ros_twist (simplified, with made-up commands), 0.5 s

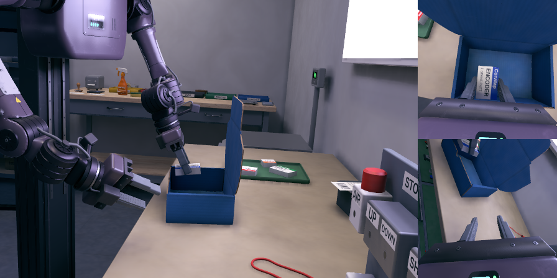R 503 -290 109, 48 76 -45, 67 2 74, 44. L 433 4 98, 37 22 -90, 50 -86 -1, 44. Base. Camera 975 -979 408, -43 88 -20, 89 45 6

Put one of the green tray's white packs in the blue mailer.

right_twist: {linear: {x: 0.000, y: 0.000, z: 0.000}, angular: {x: 0.00, y: 0.00, z: 0.00}}
right_gripper: {position: 0.044}
left_twist: {linear: {x: 0.001, y: 0.004, z: -0.143}, angular: {x: -0.10, y: 0.16, z: -0.01}}
left_gripper: {position: 0.060}
cmd_vel: {linear: {x: 0.000, y: 0.000}, angular: {z: 0.000}}
